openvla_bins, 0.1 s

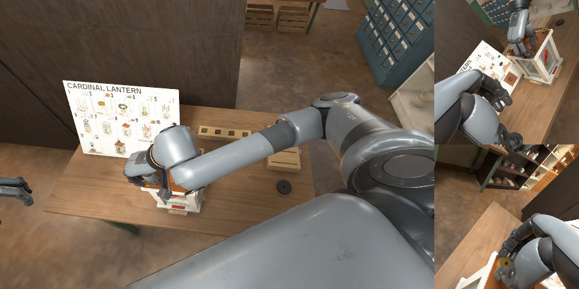R -195 104 563, -4 54 84, -99 -16 6, 14, tips 17 31 123, 25 60 124, 6 63 124, -14 43 56. L -434 137 419, 0 55 84, -60 67 -44, 45, tips 17 -16 123, 26 -77 125, 6 -77 125, -13 -40 66. Base. Head -23 57. Camera 1594, 0 -54 -84

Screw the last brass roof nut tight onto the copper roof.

128 128 128 128 140 147 0 128 128 128 128 128 128 128 128 128 128 128 128 128 128 128 128 128 128 118 128 128 128 128 128 128 128 128 128 128 128 128 128 128 128 128 128
